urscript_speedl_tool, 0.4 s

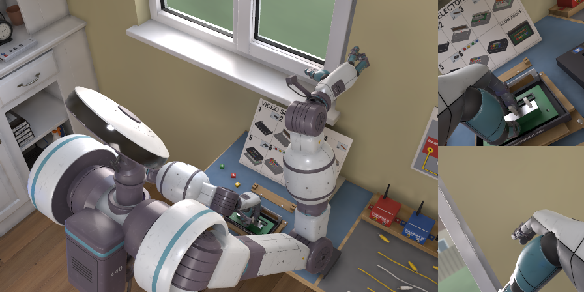R 314 814 1140, 4 26 97, 91 -40 7, 119, tips 21 -14 152, 30 130 154, 6 130 155. L 95 1499 1096, 5 100 1, -59 4 -80, 13, tips 21 -40 153, 34 -73 154, 9 -74 154. Base. Camera 1549, -1 71 71, 100 1 0

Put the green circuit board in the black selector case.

speedl(in_tool([0.000, 0.000, 0.000, 0.00, 0.00, 0.00]), a=5) # right
rq_move(0) # right
set_thumb([0.000, 0.000, 0.000]) # right
set_index([0.000, 0.000, 0.000]) # right
set_middle([0.000, 0.000, 0.000]) # right
speedl(in_tool([-0.001, 0.001, 0.017, 0.00, 0.00, 0.00]), a=5) # left
rq_move(254) # left
set_thumb([0.000, 0.000, 0.000]) # left
set_index([0.000, 0.000, 0.000]) # left
set_middle([0.000, 0.000, 0.000]) # left
set_base([0.000, 0.000, 0.000])
